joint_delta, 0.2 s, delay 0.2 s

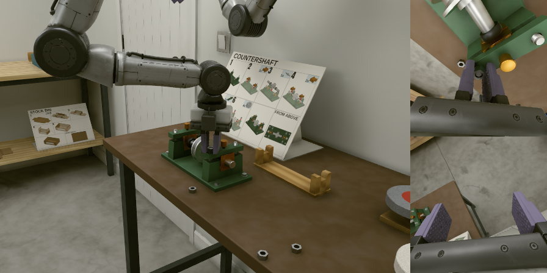R joints 35 1 8 94 48 -108 127, 593 -162 454, 25 72 -64, 94 -34 -1, 94. L joints 20 27 -117 116 7 -83 -114, 25 86 101, 0 0 -100, -73 -68 0, 16. Torso joints 753. Base. Camera -651 594 437, 76 -55 -34, -58 -81 2

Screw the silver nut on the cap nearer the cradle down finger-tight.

R501499500499500500500500 L533486463501515505420484
